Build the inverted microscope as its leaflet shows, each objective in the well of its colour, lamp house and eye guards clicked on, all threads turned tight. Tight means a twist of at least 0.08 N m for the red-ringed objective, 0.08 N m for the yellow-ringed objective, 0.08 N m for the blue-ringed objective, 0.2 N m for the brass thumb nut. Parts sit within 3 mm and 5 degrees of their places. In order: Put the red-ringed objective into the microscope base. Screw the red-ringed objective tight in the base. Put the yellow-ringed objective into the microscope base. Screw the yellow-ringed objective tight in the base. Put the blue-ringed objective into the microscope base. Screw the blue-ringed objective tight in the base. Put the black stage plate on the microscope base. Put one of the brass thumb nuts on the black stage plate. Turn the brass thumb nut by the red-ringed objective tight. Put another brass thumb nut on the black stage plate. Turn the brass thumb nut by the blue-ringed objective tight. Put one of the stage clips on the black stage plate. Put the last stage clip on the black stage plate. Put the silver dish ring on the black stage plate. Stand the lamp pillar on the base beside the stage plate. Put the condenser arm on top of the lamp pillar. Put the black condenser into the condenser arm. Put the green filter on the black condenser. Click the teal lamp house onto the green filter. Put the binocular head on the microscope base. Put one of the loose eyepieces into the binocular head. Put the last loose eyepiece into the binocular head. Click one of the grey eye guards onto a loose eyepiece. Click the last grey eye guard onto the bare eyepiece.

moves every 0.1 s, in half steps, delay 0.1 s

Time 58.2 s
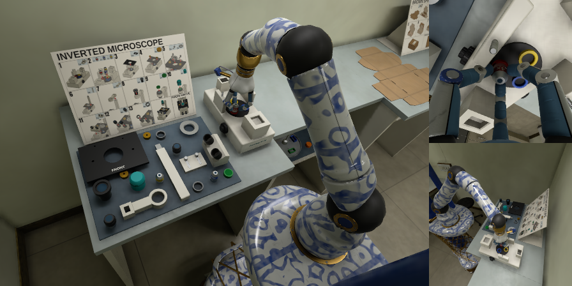C551 R546662430501600500581500559024t500479645i517510645m483510645e553560358

R500498500500494500500
R500496500500460500500
R503496499499424502500
R501500498499408502500
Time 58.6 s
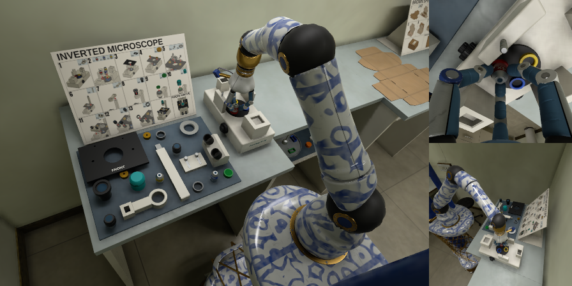C551 R547661429500600500560500580024t500479645i517510645m483510645e555559359

R500504500502412501500
R500504500500446500500
R500500500500482500500
Ri500499500
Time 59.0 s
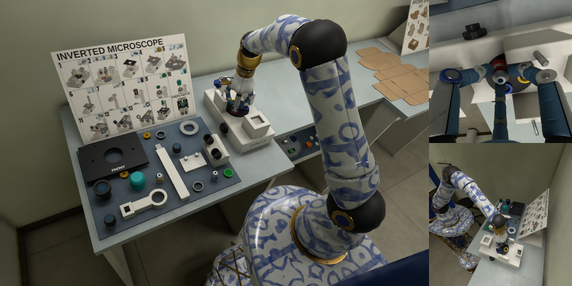C551 R547662429500600500521500598024t500479645i517510645m483510645e559557360

R500498500500500500500i501500500
Rt500499502i501500502m499501502
Rt500505502i496498502m504498502
Rt500501501i500500501m500500501
Rt500509496i488494494m512493494
